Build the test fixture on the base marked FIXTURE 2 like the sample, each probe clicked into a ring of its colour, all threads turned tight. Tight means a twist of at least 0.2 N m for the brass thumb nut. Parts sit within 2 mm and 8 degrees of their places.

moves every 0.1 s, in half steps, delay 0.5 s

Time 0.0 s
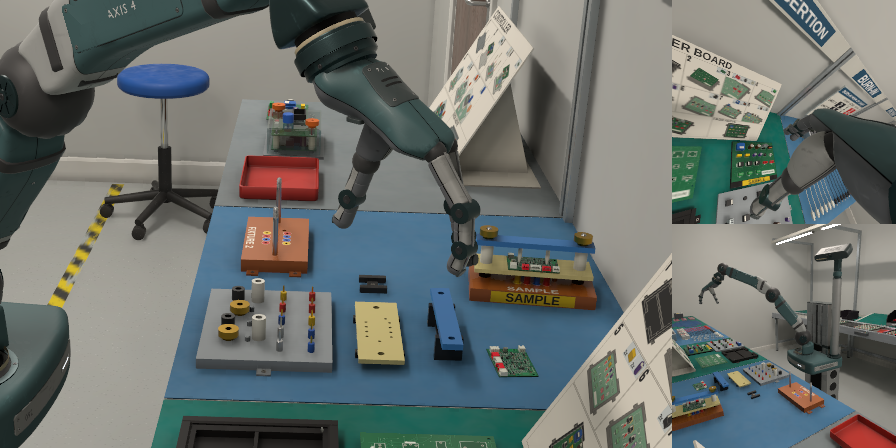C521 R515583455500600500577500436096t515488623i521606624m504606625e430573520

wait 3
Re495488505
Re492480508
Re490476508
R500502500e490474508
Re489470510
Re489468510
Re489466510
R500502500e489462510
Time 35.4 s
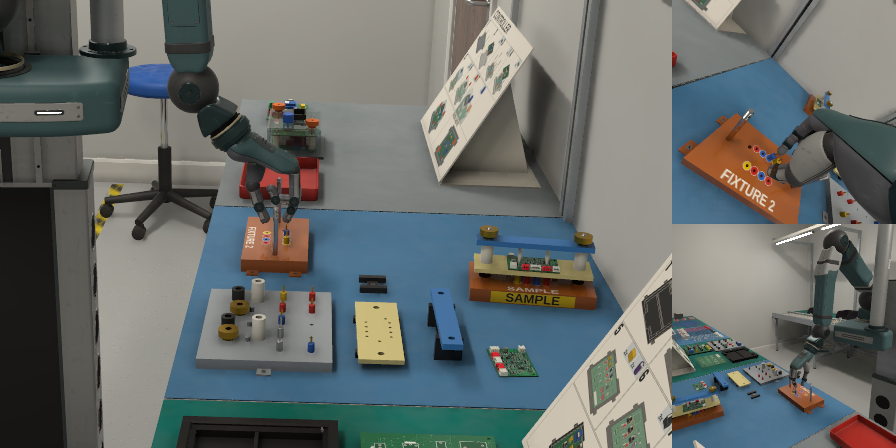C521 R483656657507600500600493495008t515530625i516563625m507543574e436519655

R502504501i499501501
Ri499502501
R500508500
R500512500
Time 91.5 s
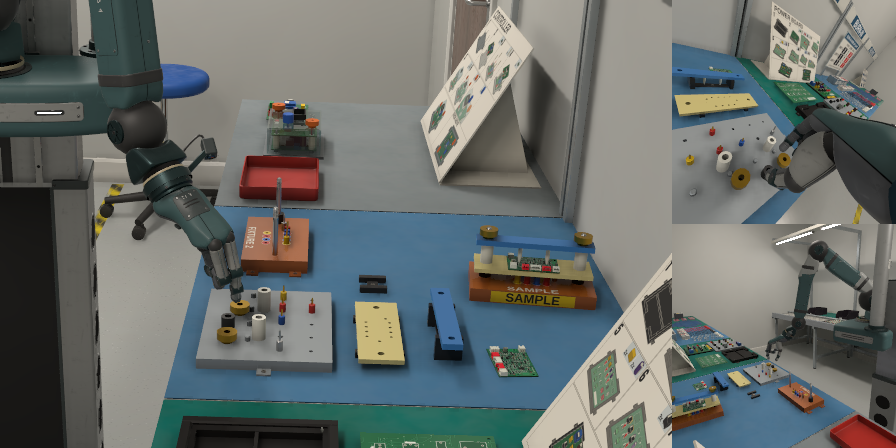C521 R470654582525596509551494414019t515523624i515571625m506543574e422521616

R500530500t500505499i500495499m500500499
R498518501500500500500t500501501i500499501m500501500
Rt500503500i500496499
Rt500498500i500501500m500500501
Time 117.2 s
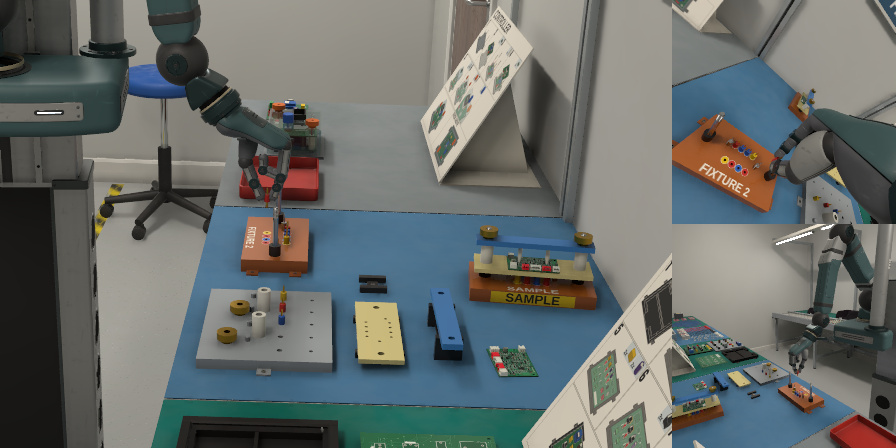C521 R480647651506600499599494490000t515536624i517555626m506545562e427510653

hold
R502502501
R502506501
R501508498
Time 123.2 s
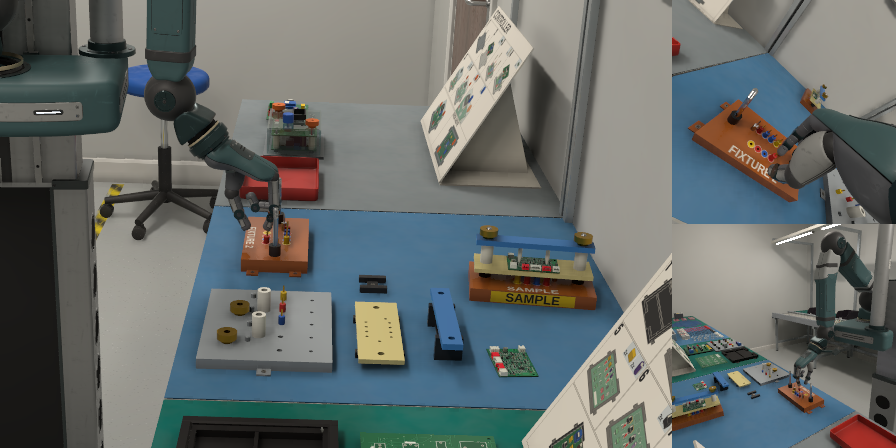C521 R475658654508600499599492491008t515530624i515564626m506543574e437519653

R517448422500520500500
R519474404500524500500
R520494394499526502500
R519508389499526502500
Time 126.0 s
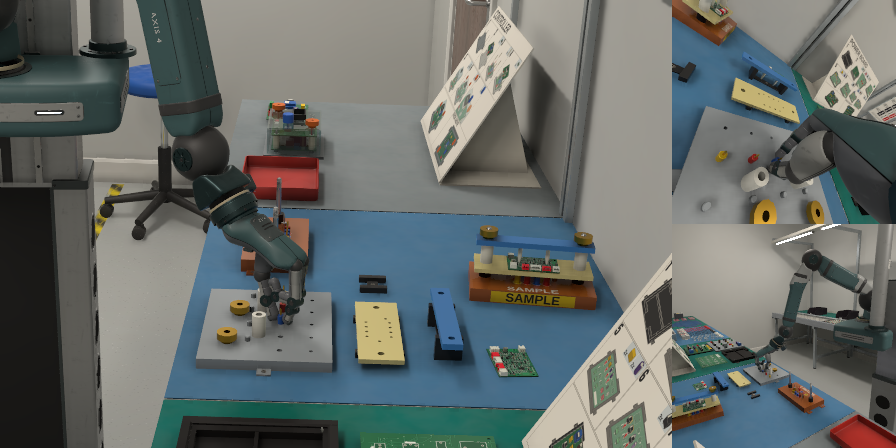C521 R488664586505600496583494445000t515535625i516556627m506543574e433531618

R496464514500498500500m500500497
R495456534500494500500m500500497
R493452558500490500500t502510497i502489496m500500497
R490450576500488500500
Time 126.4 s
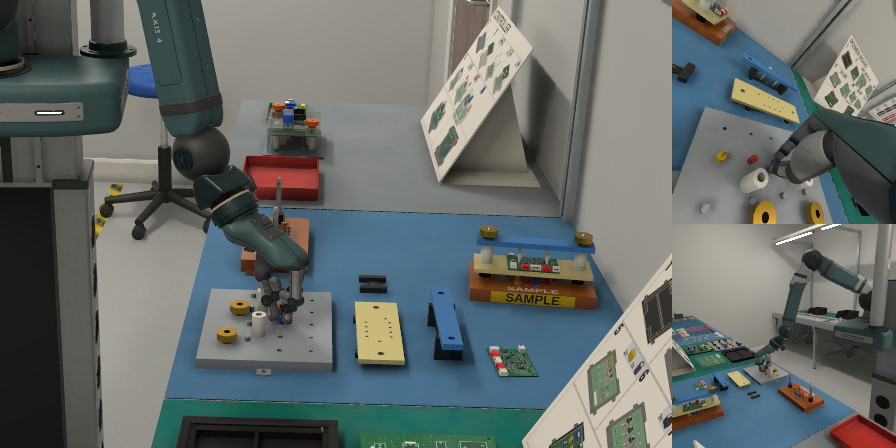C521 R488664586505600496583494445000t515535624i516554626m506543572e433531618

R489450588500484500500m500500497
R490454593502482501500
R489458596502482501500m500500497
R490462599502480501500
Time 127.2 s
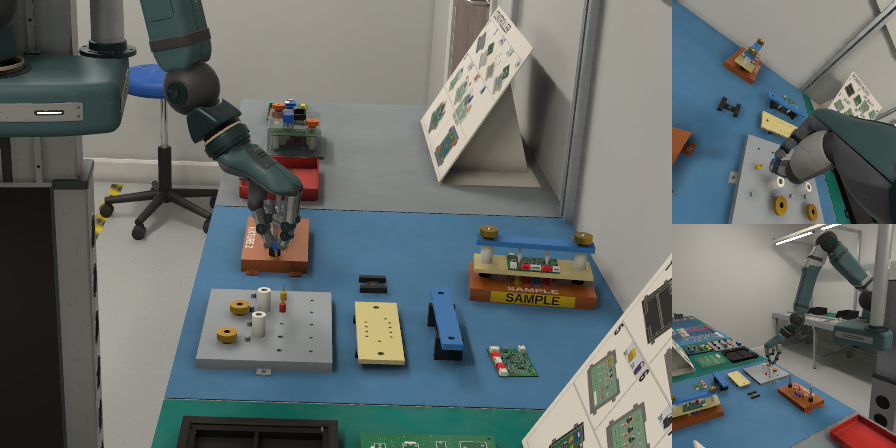C521 R485645610506600497591494458000t515536624i517555625m507543565e425514633

R489514603502476501500
R491536597502478501500
R494560579502480501500
R496580555502486501500
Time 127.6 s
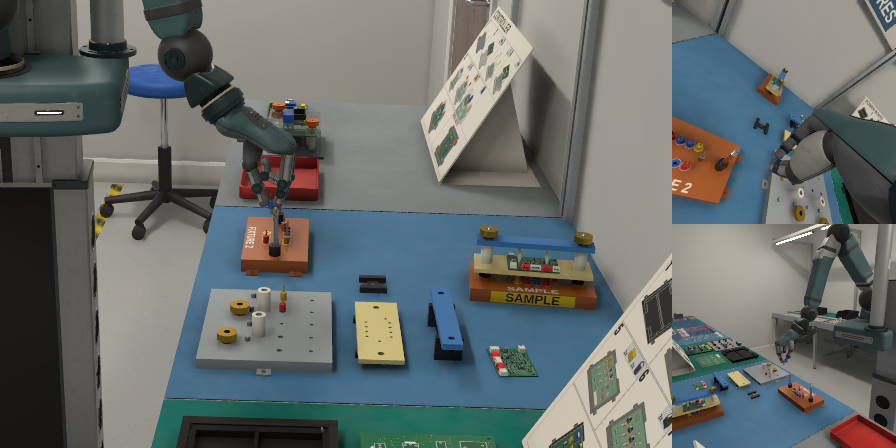C521 R482638631506600498596494473000t515536624i517555625m507544564e420506644

R498578532
R498558516
R498534508500498500500
hold
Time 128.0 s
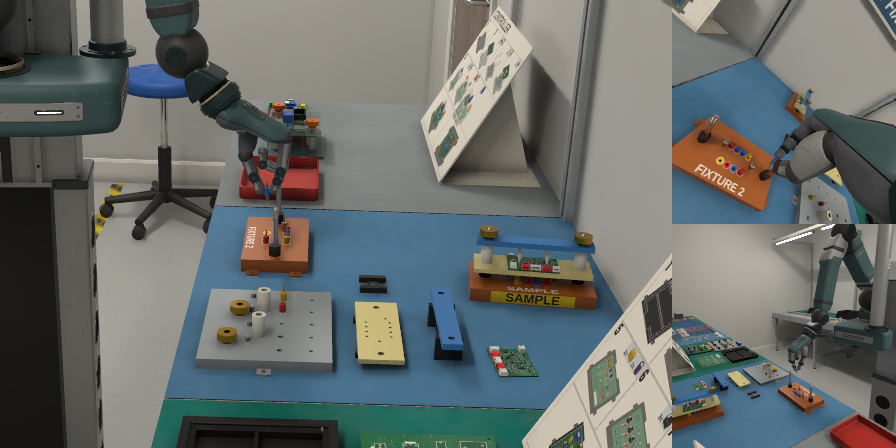C521 R480643651506600499599494490000t515536624i517555625m507544563e422506652

hold
R498500499
hold
R500502500
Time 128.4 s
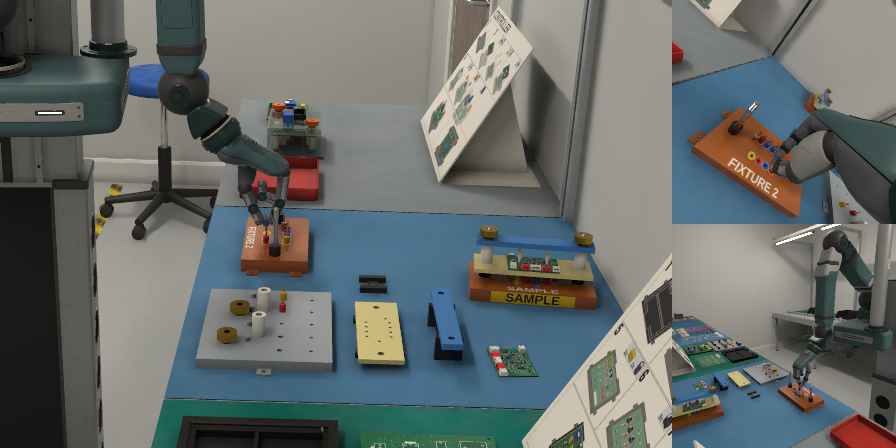C521 R479658657506600500600494495000t515536624i517555625m507544563e436518655

R501504498
R501506498
R500506500
R500508500
R500510500
hold
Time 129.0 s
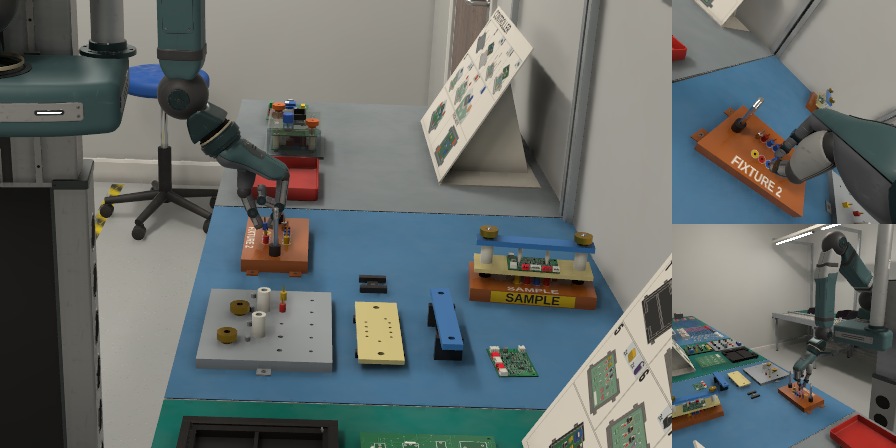C521 R479659657506600499600494495000t515536624i517555625m507544563e437520655

R500504500
hold
hold
R500504500t503512496i502487495
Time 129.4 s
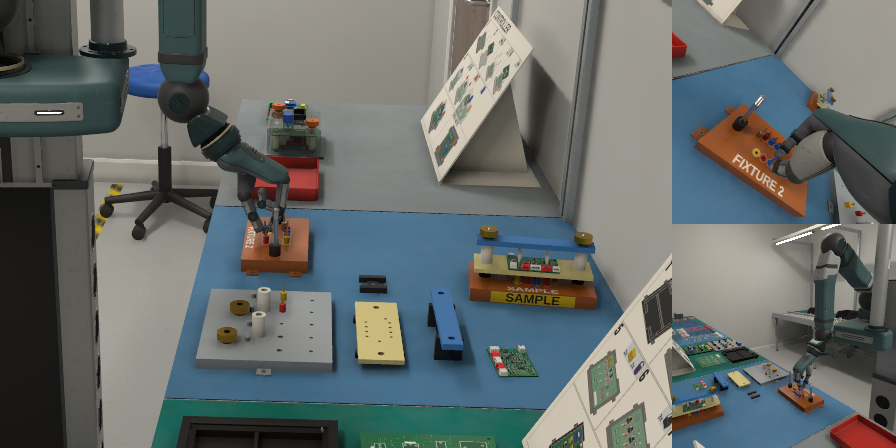C521 R479660657506600499600494495000t515536624i517555625m507544563e439521655

Rt503514495i502484493
R500506500t503515495m500501499
R498508499
hold
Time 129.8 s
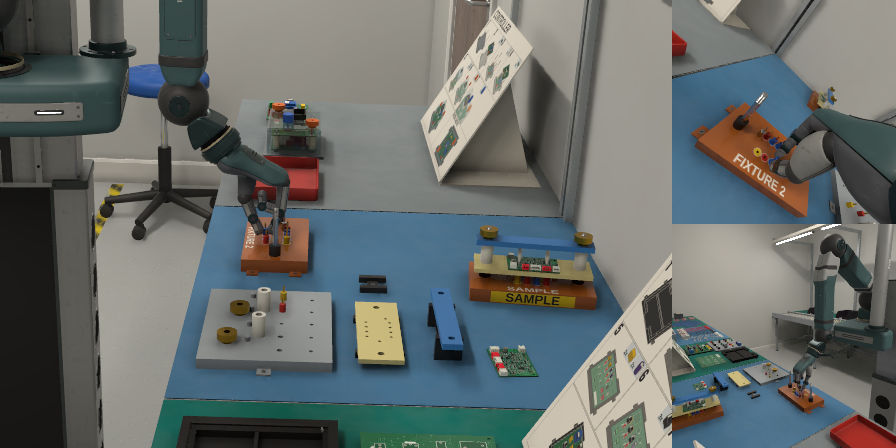C521 R479661657506600499600494495000t515536624i517555625m507544563e439522655

hold
R500502500t502511496i502488495
Rt501504499i501496499
R500500500t500499500i500501500
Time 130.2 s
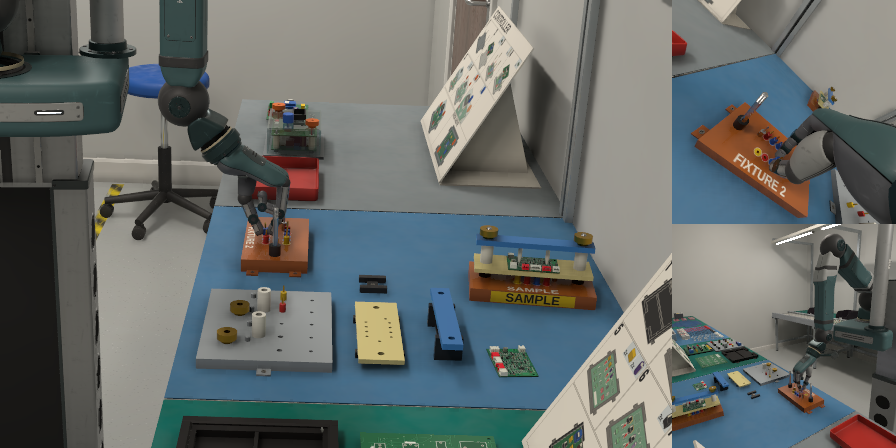C521 R479661657506600499600494495000t516536624i516554625m507545563e439523655

Rt500497500i500503500
R498494499t500495500i499505500
R498486499t500494500i499507500m500499505
R492478500t500497500i499506500m500498507
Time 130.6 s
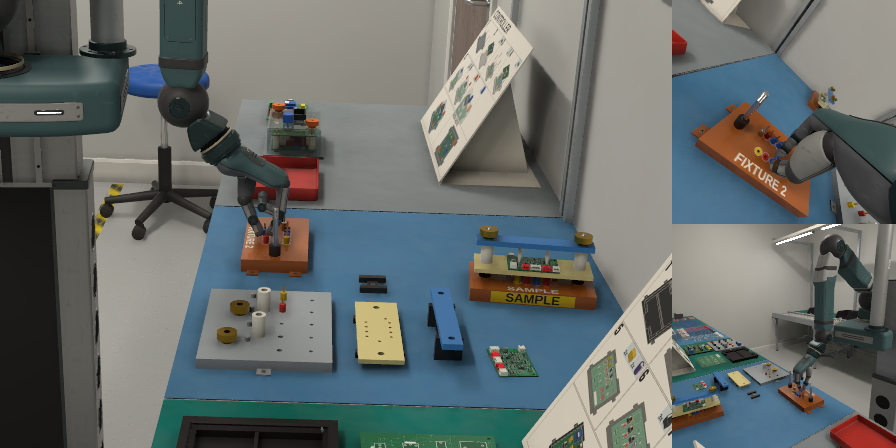C521 R479661657506600499600494495000t516536624i516554625m507545562e440523655

R483474502m500497506
R481478503m500500505
R483486502m500500505
R489496501m499501504
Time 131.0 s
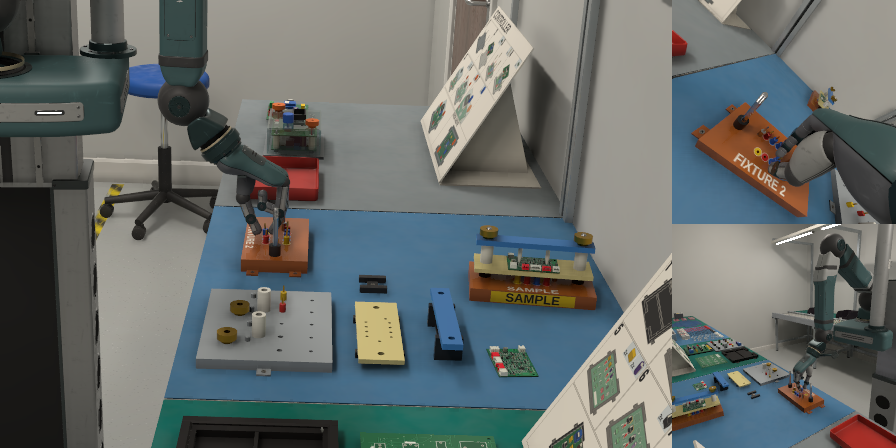C521 R479660657506600499600494495006t516531624i516560625m507545563e438521655

hold
R498500499m500500501
Rm500500501
hold
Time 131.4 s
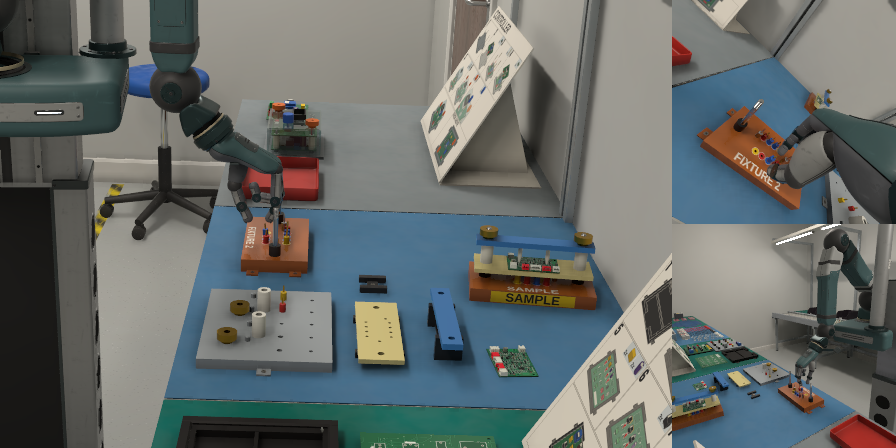C521 R476656657506600499600494495008t516530624i515564625m507543570e435517655

hold
R500504500501502498500
R501508498
R501508498
R500506500
R499504502
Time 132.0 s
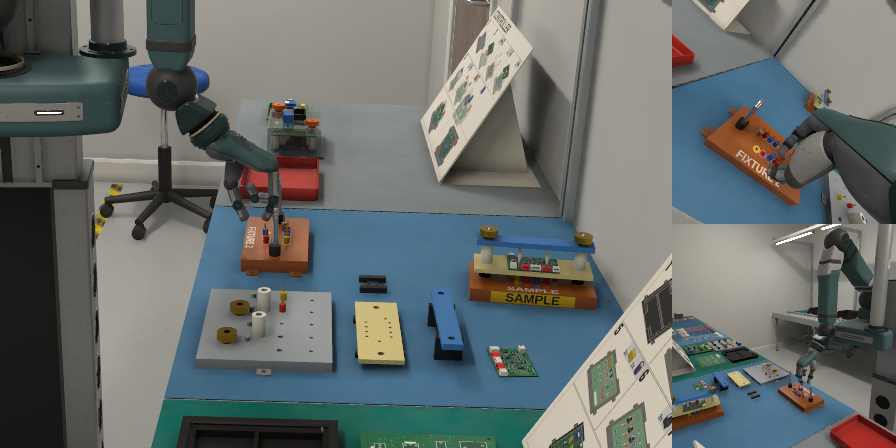C521 R475655657506600499600494495009t516530624i515564625m506543574e434517655

hold
Ri500499500
hold
hold
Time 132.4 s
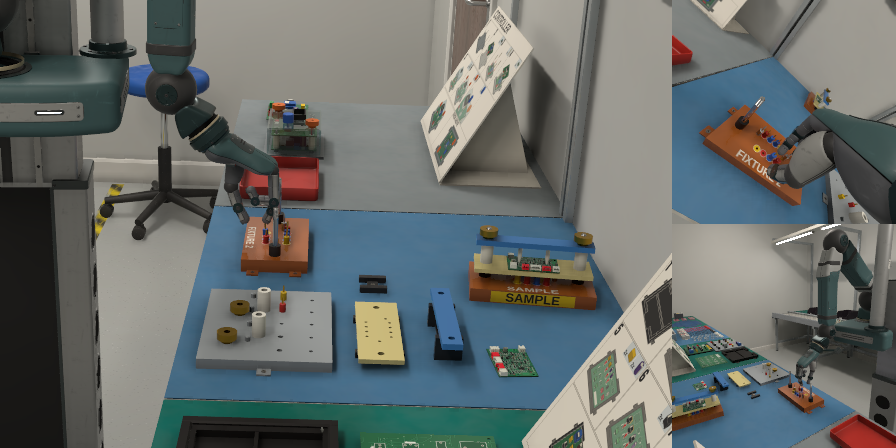C521 R475657657507600500600493494009t516530624i515564625m506543574e436518655

hold
R500496500
R500490500
hold
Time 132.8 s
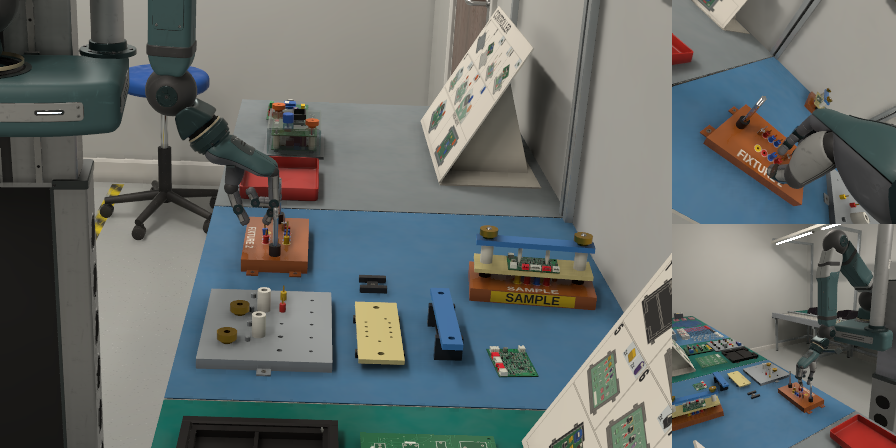C521 R475657657507600500600493495009t516530624i515564625m506543574e436519655

hold
hold
R497500503500498500500
R494502507
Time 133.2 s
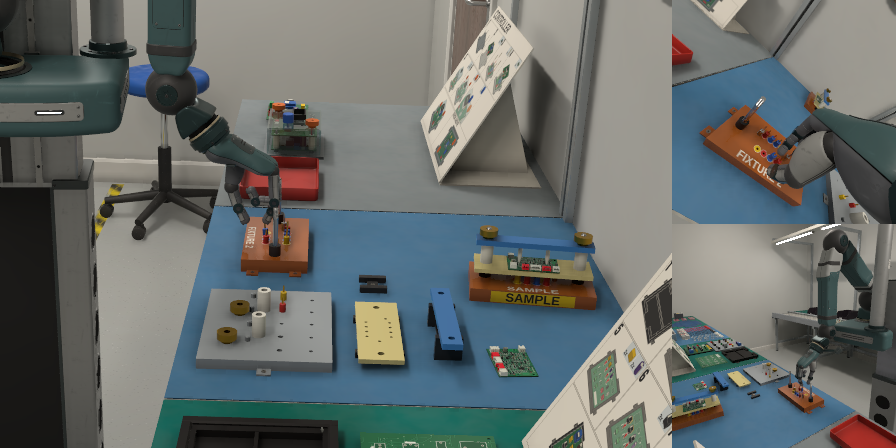C521 R475656657507600500600493495008t516530624i515563625m506543574e436518655

R495504505
R498504501
R502504499499500502500
hold
R503502497i500501500
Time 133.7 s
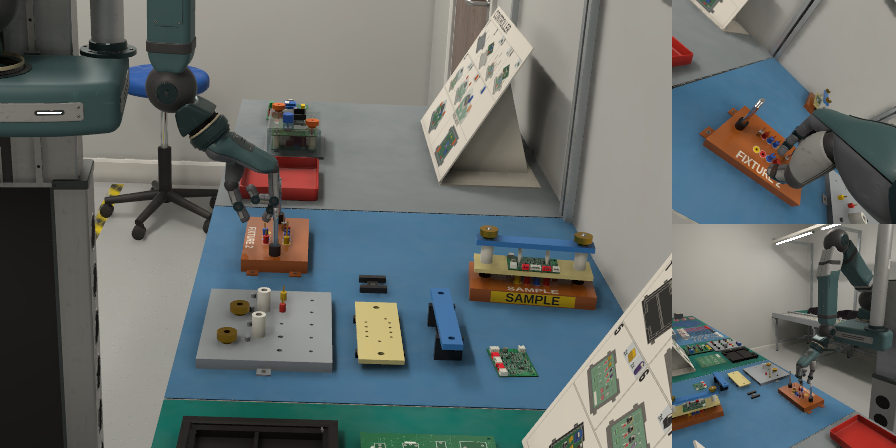C521 R475656657507600500600493495008t516530624i515563625m506543574e435517656

R503502495500502500500
Ri499502501
hold
Ri499502501
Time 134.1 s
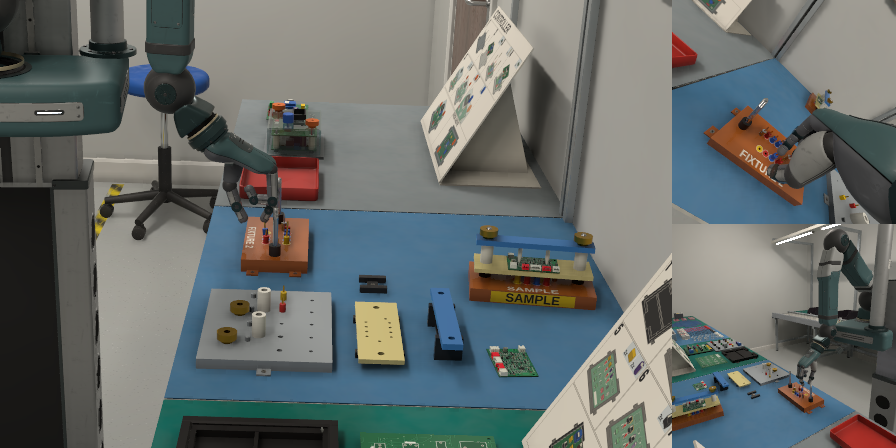C521 R475656658506600500600494496008t516530624i515562625m506543574e435518656

hold
hold
hold
R498508499
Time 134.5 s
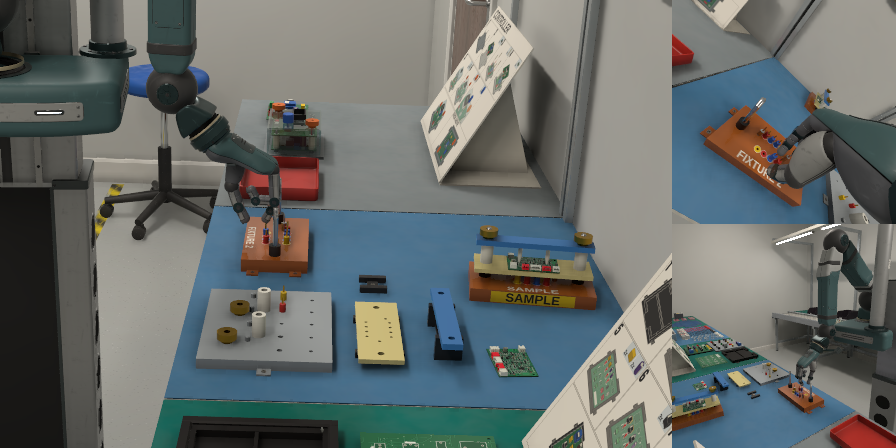C521 R475656657506600500600494495008t516530624i515563625m506544574e435518655

R498514501
R498518501
R498520499
Ri500501500
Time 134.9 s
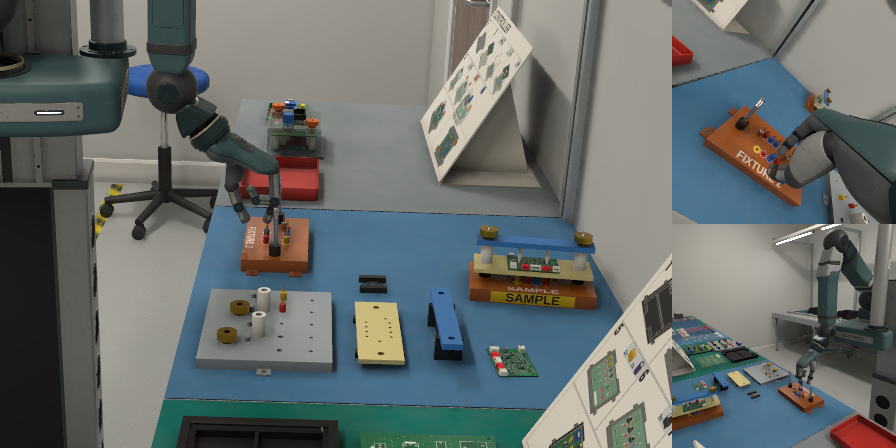C521 R475656657506600500600494495009t516530624i515564626m506544574e435518655

hold
hold
hold
R500502500
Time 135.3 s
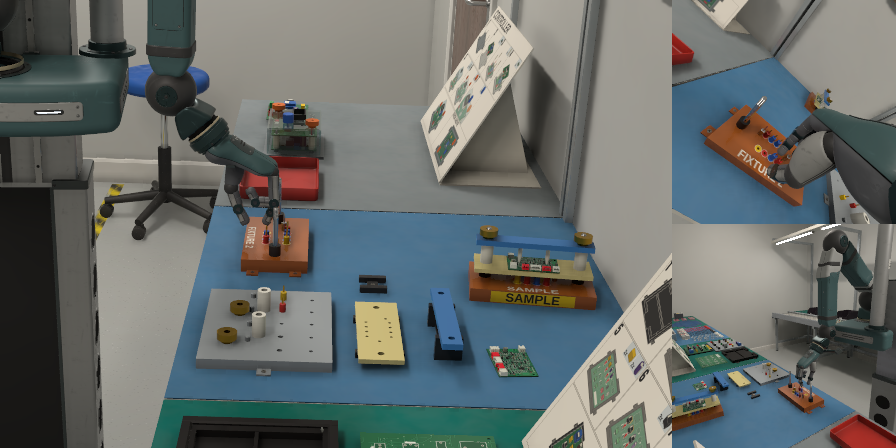C521 R475658657507600500600493495008t516530624i515563625m506544574e437519655

R500492500
R501470496
R501448488500504500500
R505436466500510500500i500499500
R513436441500516500500
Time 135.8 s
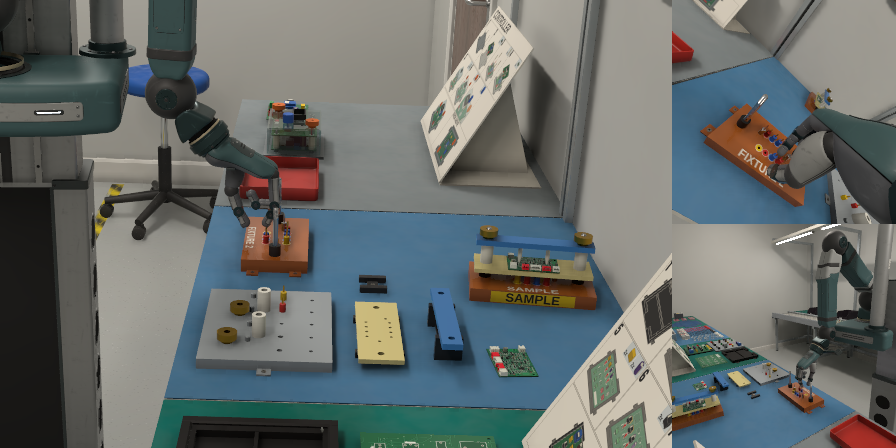C521 R475658657507600500600493495008t516530624i515563625m506544574e437519655

R520450418499522502500
R521466406499524502500
R520482400500524500500
R521492396498524499500
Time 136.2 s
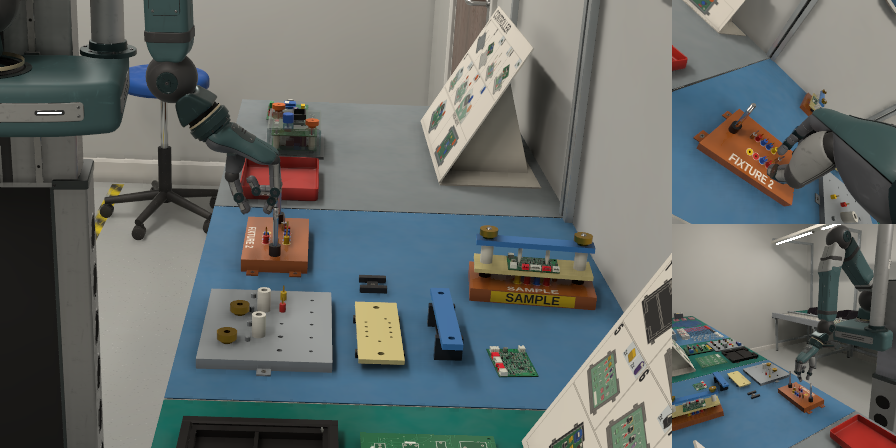C521 R475650655506600500600494493009t516530624i515564626m506544574e431514655

R519504395498522499500
R520512394498522499500
R519520395500520500500
R518528399500520500500
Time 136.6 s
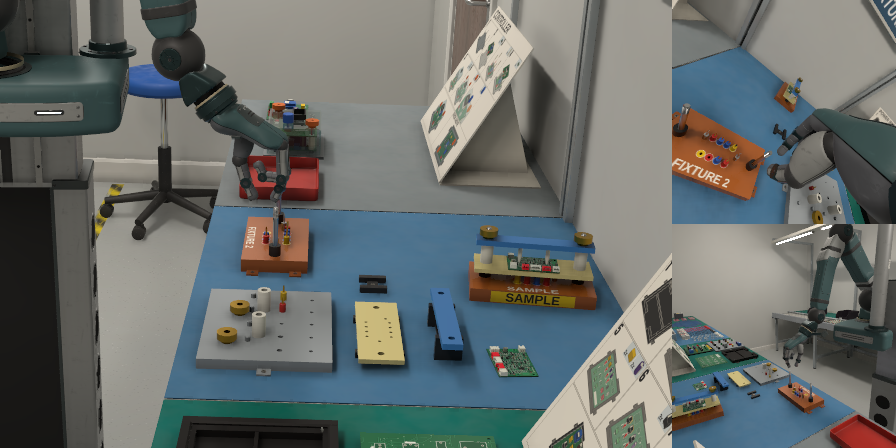C521 R480640635506600499596494474008t516530624i515563626m506544574e420506646

R516542407498516499500
R513550419498514499500
R509548444
R501540471498504499500
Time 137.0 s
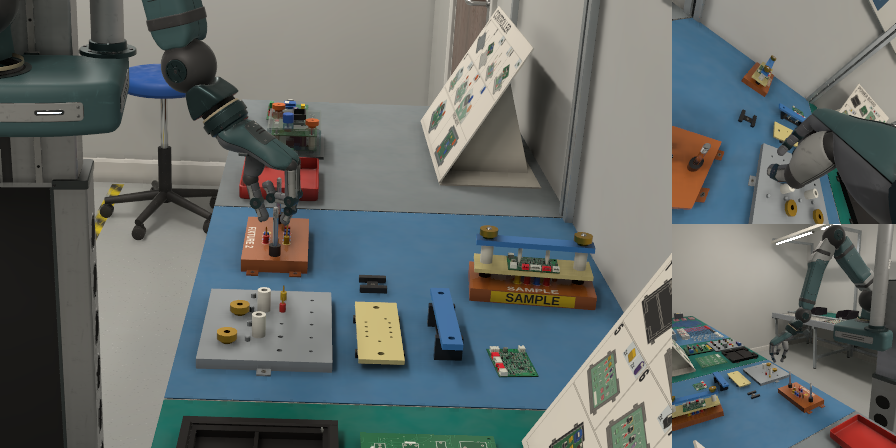C521 R485642613505600498591494459008t516530624i515563626m506544574e423510637

R499522489
hold
hold
hold
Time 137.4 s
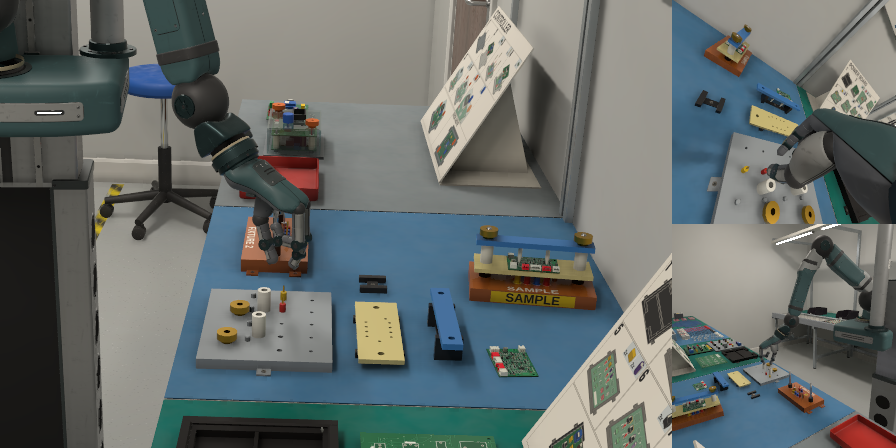C521 R488651598505600498587495450008t516530624i515563626m506544574e427517628

R498522499t499502500i500497500
R498542499t500507499i501492498m500500498
R501544498t500502500i500497499m500500499
R496548501i500502500m500500501
R498526499t498492503m500500501
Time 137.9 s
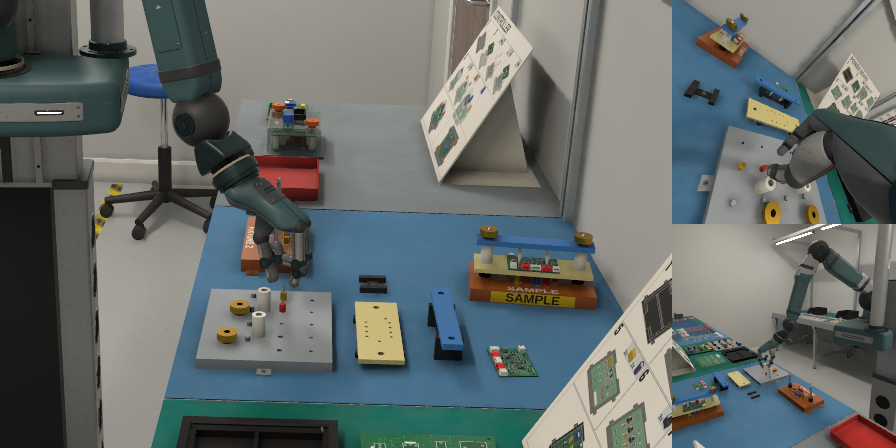C521 R488654596505600497586494450008t516530624i515563626m506544574e430522625

R499504502t499497501
hold
R500500500
hold
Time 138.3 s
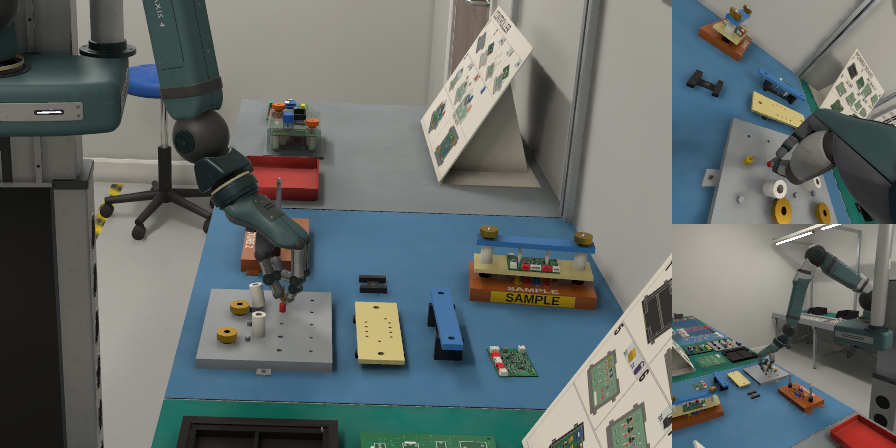C521 R488662596505600497586494450000t516537623i516558624m506544573e433527623

Rt500506500i500496501
hold
Rt500506500i500495500
Rt500505500i501492500
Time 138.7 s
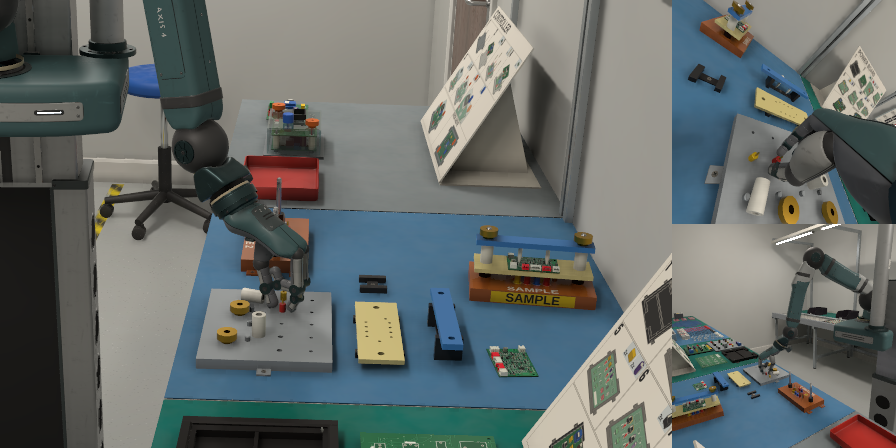C521 R488664596505600497586494450005t515532625i516561625m506544574e435529622

Rt501503499i501495499
Rt501507497i502491497m500500498
Rt501512495i502487495m500500497
Rt501513495m500500497
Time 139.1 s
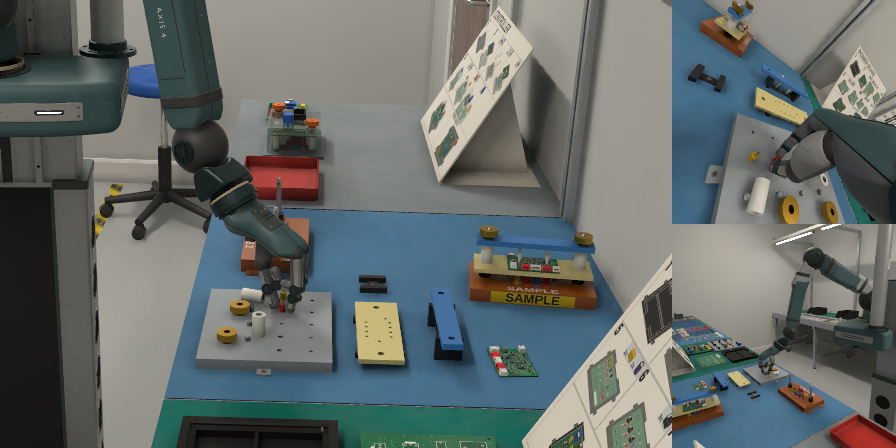C521 R488664596505600497586494450000t515536625i516558626m506544574e435529622

R500498500t502513496m500500497
R500484500t502513496m500500497
R499468504m500500497
R496454524500496500500m500500497
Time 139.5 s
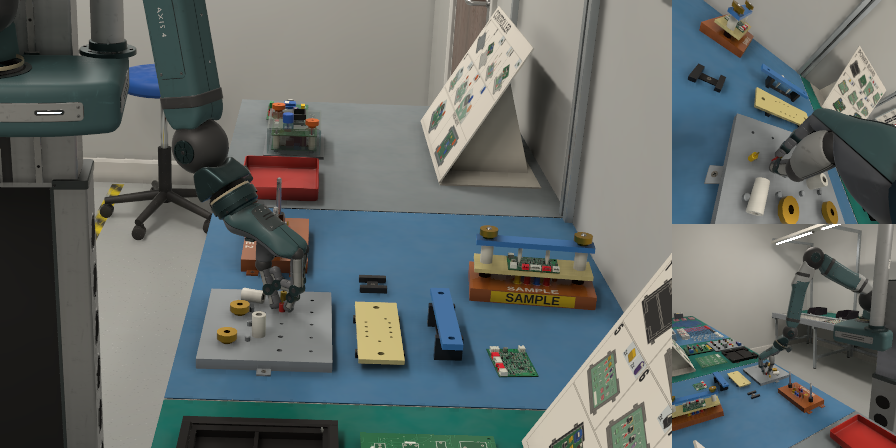C521 R488664596505600497586494450000t515537624i516556626m506544572e435529622

R493444548500492500500
R490442570500488500500m500500497
R488444586500484500500
R487450596500480500500m500500497
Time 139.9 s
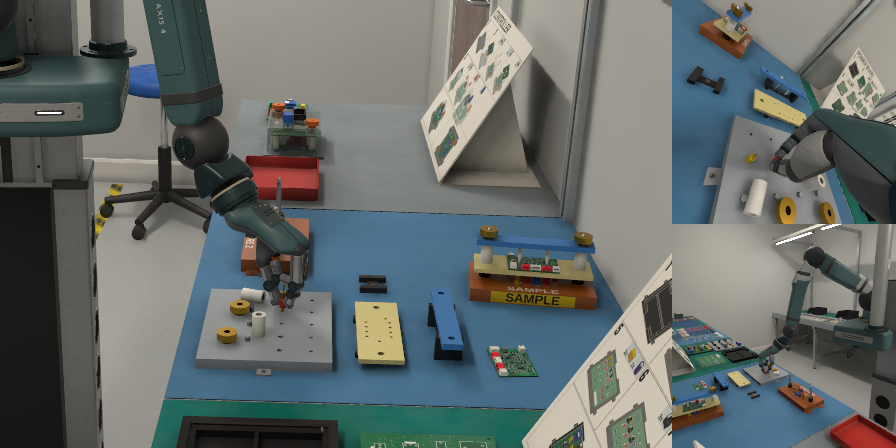C521 R488661596505600497586494450000t515537624i516556626m506544569e434528623

R488456600502480501500
R487462604502478501500
R486470608502476501500m500501498
R487482610502474501500
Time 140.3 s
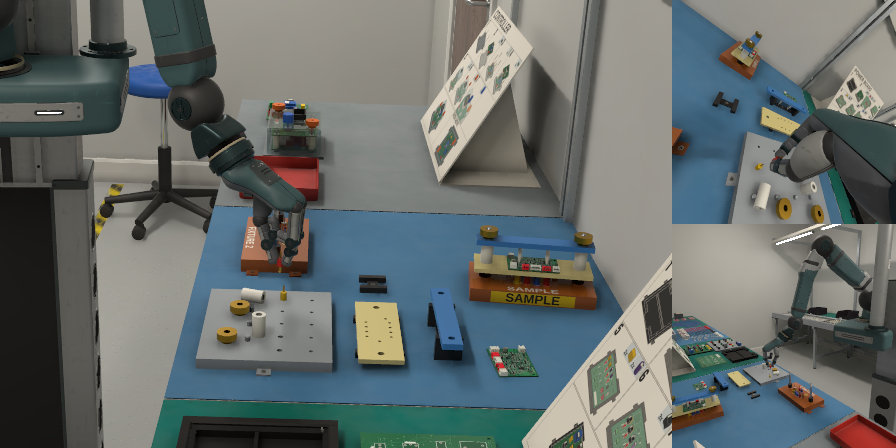C521 R486648610506600497590493458000t515537624i516556626m506544566e427515633

R487494610502474501500
R486516608502474501500
R488540600502476501500
R492566578502480501500
